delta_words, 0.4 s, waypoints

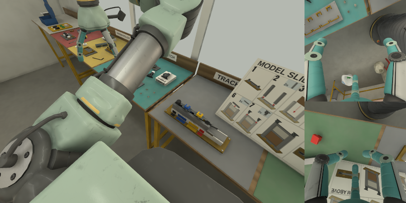R 468 408 55, 0 100 1, -41 -1 91, 43, tips 0 -30 146, 26 15 146, -26 15 147. L -185 224 455, 0 100 0, 80 0 -61, 142, tips 0 82 147, 71 -41 147, -71 -41 147. Base. Camera 1326, 0 73 68, 100 0 0

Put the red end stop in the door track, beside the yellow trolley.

R right 89 down 23 near 95 tipnear 1 cw 7 open 1t500500500i500500500m500500500 L right 0 B500500500
